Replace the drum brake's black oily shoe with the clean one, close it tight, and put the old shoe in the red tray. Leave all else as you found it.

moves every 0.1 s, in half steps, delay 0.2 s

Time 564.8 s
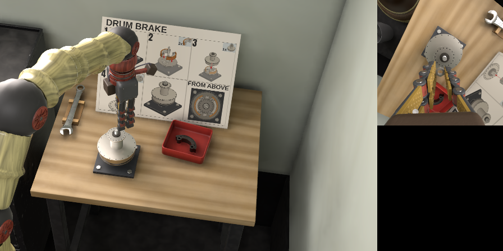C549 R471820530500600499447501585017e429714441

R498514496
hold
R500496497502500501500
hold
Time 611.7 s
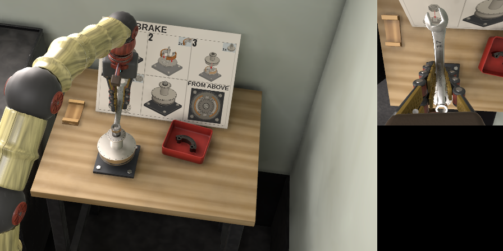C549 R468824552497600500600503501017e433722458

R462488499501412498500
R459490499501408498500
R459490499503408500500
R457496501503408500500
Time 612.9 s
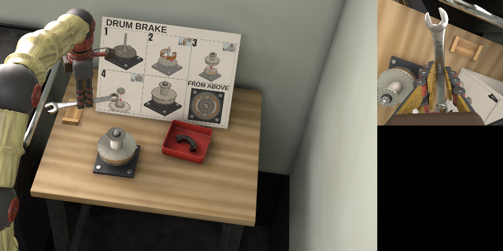C549 R439832559499600499457501590017e421725464

R458558541502418501500
R478554557502442501500
R496546567503470503500
R505538551503488503500
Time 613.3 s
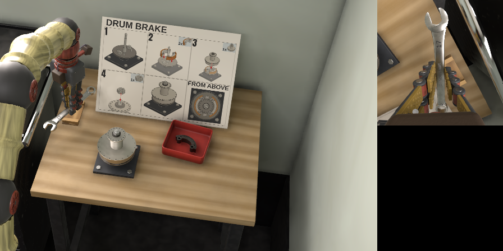C549 R431844565500600499414500551017e419731471

R505534525503496500500
R502526507
R501520498
hold
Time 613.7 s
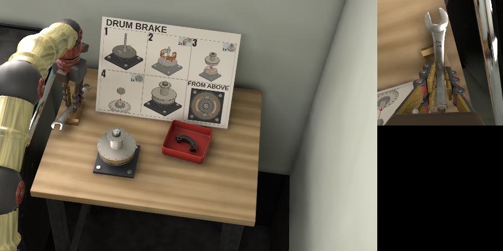C549 R430855577499600499407499538017e420741481

R503500497
hold
hold
R500496497500498500515
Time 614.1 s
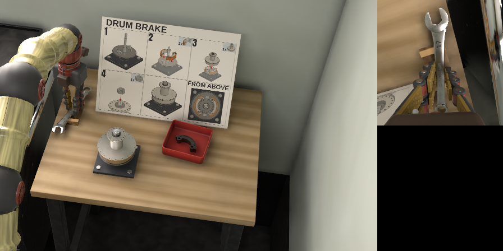C549 R430858577499600500408499538017e420742482

hold
hold
hold
hold
hold
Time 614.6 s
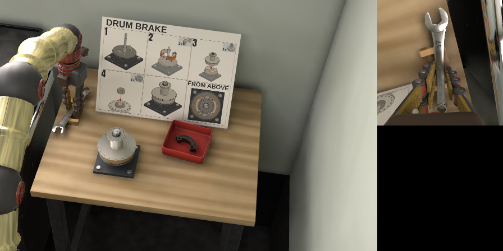C549 R430858577499600500407499537022e420742482

R501494498
R501480498
R501464496500502500504
R501440490506516499500
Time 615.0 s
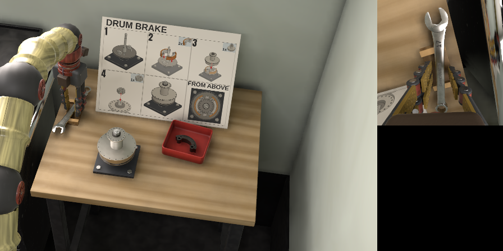C549 R430858577499600500407499537032e420742482

R500426484513530500513
R498426477519546503500
R498436475523560504521
R498442475523564506500
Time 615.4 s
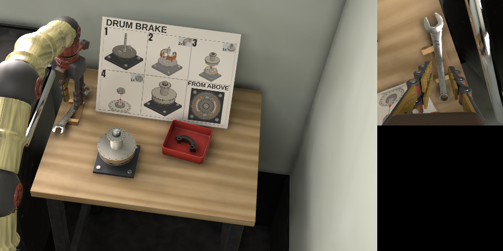C549 R430845575500600506414497551033e419732472

R497444472524564509520
R499446473525564513500
R497446472527564515512
R497444472527562517500
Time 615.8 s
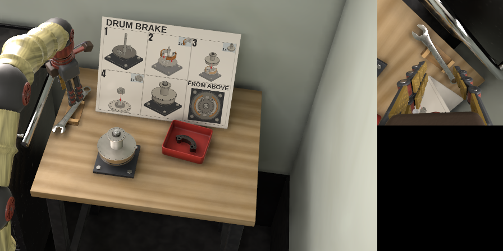C549 R430833570502597524448480583061e417720455

R497444472525560520513
R501446474523556522500
R499452476523550522507
R498462480519538518500
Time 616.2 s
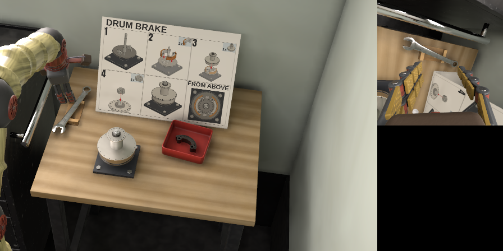C549 R429822564505591542494458591076e415713439

R500472484513526516500
R501484493506514508500
hold
R500496497500500500500
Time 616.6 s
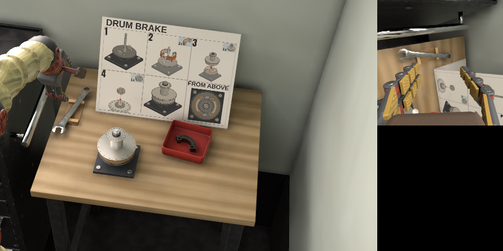C549 R429815561506585552523448582080e414711430

hold
hold
hold
hold
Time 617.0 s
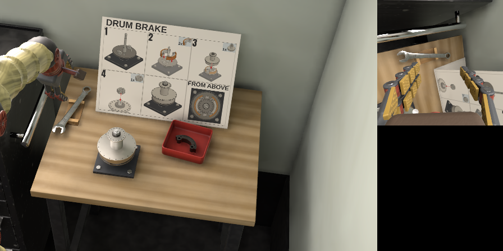C549 R429815561506585552524448582080e413711430

hold
hold
hold
hold
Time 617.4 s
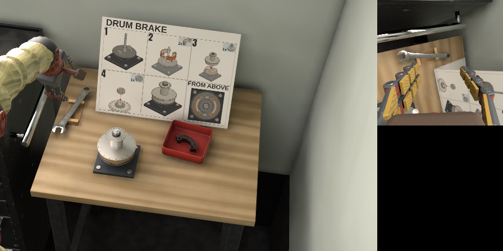C549 R429815561506585552524448582080e413711430

hold
hold
hold
hold
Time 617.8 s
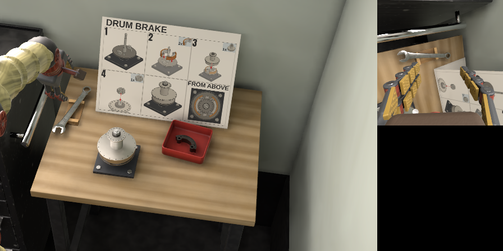C549 R429815561506585552524448582080e413711430

done
